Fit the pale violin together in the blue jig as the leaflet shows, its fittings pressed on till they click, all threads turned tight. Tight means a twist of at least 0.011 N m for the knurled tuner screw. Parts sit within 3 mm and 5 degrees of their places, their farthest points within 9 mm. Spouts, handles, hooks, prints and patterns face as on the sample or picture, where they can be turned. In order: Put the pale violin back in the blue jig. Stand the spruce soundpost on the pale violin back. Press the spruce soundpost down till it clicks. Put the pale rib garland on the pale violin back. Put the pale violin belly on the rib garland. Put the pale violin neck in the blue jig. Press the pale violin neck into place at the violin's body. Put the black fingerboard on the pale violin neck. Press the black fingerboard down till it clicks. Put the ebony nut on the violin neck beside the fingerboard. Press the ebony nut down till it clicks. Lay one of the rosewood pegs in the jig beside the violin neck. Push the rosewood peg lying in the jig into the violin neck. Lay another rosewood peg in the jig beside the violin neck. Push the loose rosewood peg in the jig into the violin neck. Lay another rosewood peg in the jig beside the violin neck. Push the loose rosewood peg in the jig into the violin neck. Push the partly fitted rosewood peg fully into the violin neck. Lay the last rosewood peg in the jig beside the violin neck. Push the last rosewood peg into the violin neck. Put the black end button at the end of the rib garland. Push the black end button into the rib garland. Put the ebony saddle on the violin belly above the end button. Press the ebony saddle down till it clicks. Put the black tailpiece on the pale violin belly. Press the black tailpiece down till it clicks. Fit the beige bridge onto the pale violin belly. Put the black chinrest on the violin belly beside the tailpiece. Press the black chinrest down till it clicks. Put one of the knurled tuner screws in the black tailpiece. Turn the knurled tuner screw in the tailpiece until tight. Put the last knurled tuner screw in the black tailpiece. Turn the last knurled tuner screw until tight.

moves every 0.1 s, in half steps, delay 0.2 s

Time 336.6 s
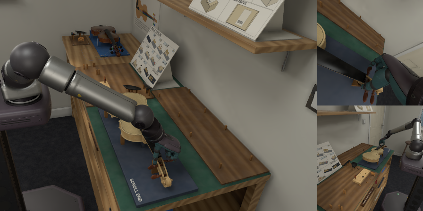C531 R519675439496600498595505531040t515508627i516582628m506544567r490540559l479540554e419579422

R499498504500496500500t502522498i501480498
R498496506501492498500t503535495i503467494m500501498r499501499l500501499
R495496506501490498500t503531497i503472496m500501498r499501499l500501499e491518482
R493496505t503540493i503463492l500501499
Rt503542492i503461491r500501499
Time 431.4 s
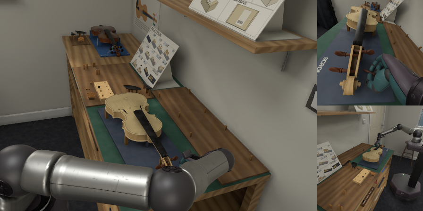C531 R535694437463593495488500599000t518535606i519556608m506543575r490540566l478539560e515612346

Rt500502498i500499498m500500498r500500498l501500498
Ri500499498m500500497r500500497l501500497
Rt500502499i500498499m500500497r500500497
Rt500501500m500500497r500500497l500500498
Rm500500497r500500497l500501498
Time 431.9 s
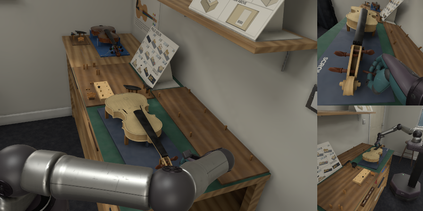C531 R535694437463593495488500599000t518536605i519554607m506543572r490540564l479539558e515612346

Rt500502500m500500497r500501498
Rl500501499
hold
hold
R498492499
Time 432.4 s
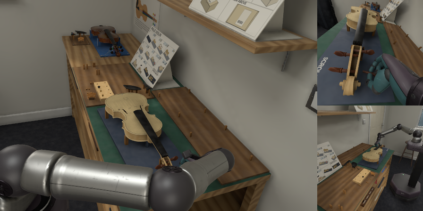C531 R535694437463593495488500599000t518536606i519553607m507544568r490541561l479540555e515612346

R500484500
R504478498
R507474498
R510474498
R511476499
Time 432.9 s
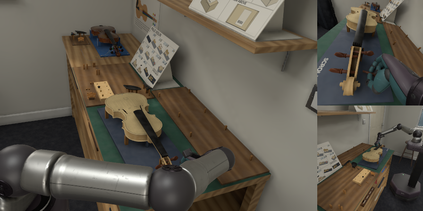C531 R535692437463593495488500599000t518536606i519553607m507544568r490541561l478540555e514610346

hold
hold
hold
hold
R498498499
